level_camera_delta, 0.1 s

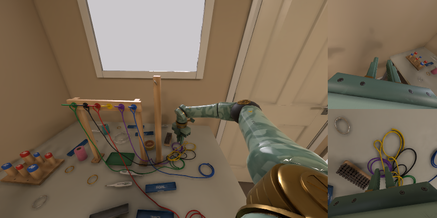R 104 494 545, 0 100 0, 67 0 -74, 14. L -666 203 -184, -72 42 55, 61 1 79, 24. Base. Head -42 26. Camera 549, 0 44 90, 100 0 0

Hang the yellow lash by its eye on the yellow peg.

R505504504493500506497 L500500500 B500500500 E500500
